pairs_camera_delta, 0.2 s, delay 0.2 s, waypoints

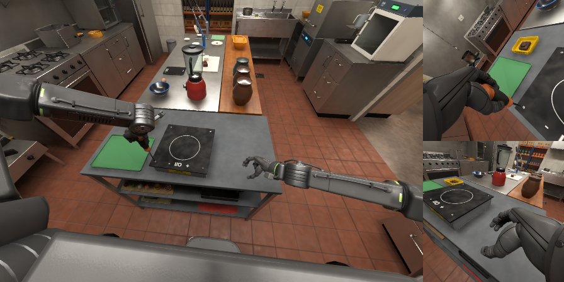R 153 126 601, -52 57 64, -11 -78 61, 44, tips 13 11 105, 20 68 105, 6 68 105, -8 34 55, -18 33 50. L -287 -1 591, 0 63 78, 90 35 -27, 25, tips 13 -19 104, 21 -56 105, 5 -58 106, -9 -36 47, -18 -35 43. Base. Head 6 52. Camera 722, 0 -62 -78

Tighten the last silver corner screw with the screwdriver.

R: position x=+0 y=+0 z=+0 rotation rx=-0.4 ry=-0.2 rz=+0.2 grip=+1 thumb thumb_x=-1 thumb_y=+0 thumb_z=+0 index index_x=+0 index_y=+0 index_z=+0 ring ring_x=+0 ring_y=+0 ring_z=-1 little little_x=+0 little_y=+0 little_z=+0 | L: position x=+2 y=+4 z=+4 rotation rx=+0.0 ry=+0.0 rz=+0.0 grip=-15 thumb thumb_x=+1 thumb_y=-20 thumb_z=-6 index index_x=-1 index_y=+9 index_z=-3 middle middle_x=-1 middle_y=+11 middle_z=-4 ring ring_x=+0 ring_y=+0 ring_z=+0 little little_x=+1 little_y=+1 little_z=+1 | base forward=+1 left=+0 turn_left=+0.0
